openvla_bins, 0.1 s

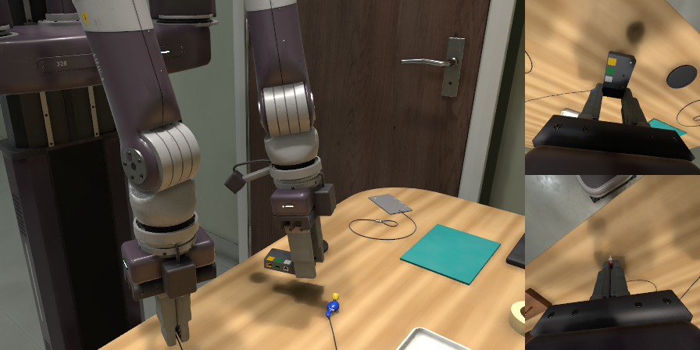R -106 187 578, -1 92 38, 88 -17 43, 5. L 68 124 687, 16 94 31, 36 -35 87, 35. Camera 433, 0 -93 -38

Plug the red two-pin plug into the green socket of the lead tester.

128 128 128 128 128 128 0 121 129 132 128 104 119 68
